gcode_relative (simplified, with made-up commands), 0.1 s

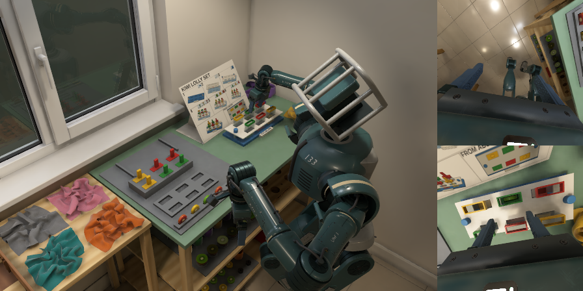R 173 -668 130, 14 -15 -98, -73 -68 -1, 66. L 362 206 249, 0 0 -100, 0 -100 0, 110. Base. Camera 485 976 1136, -6 -80 -60, -100 7 0

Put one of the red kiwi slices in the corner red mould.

T1 G91 G1 X6.1 Y14.0 Z-0.9 A0.8 B0.7 C0.0 S49.2
